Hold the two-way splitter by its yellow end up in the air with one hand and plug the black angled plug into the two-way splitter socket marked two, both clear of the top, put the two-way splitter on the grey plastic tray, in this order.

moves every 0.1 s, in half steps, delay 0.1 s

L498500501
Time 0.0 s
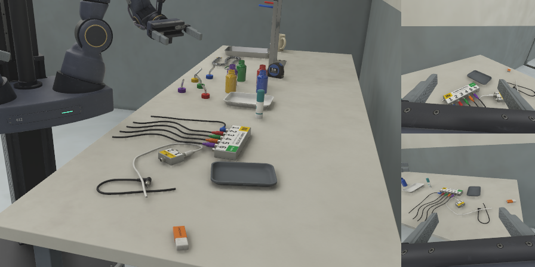C522 R394556478595530511512498401110e311482518 L490557574558517421419504442110e424476613

R506504504500498500500 L502504499501500502500
R520510508499496503495 L507512496503502505494
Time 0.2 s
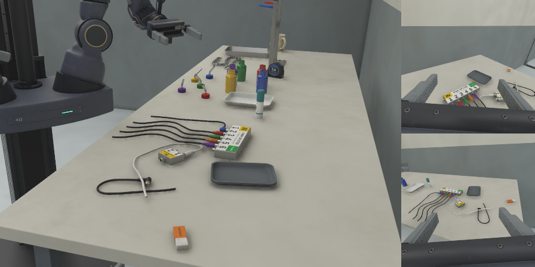C522 R394556478595530511512498401110e311482518 L489557574558517421419504442110e424476613

R541524516497492504500 L518526491506504513500
R566538521496488506496 L528540484511506517492
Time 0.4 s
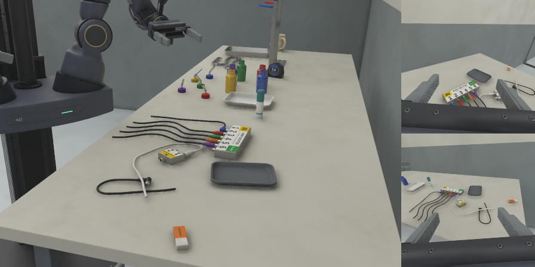C522 R399559479594531514515498401105e312483514 L491560573556522420418502443104e426476614

R581550525497486508500 L536554473516506523500
R586554525495484509496 L543566465518506527493
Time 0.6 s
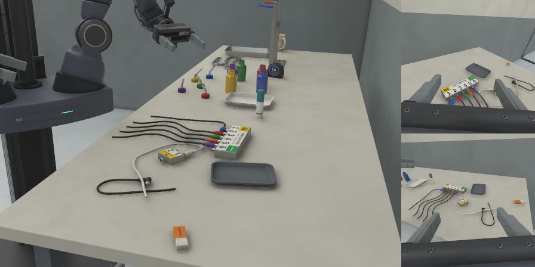C522 R408564481592534518520497402102e317485508 L495565570552530420417498445096e431477616

R587556528495482509500 L548570457520506528500
R589556528496482511496 L549568449522504527492
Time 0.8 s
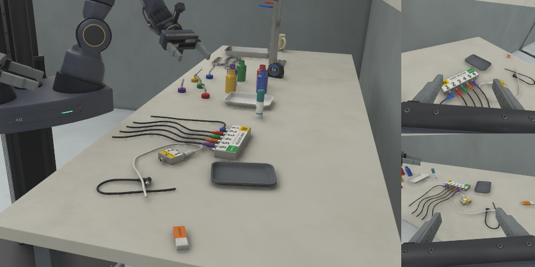C522 R417570484590537524527497404098e323489500 L500573565546541422416493447089e438480618

R587558527496484511500 L548562443523502524500
R584556526495484509497 L544556440521500521492
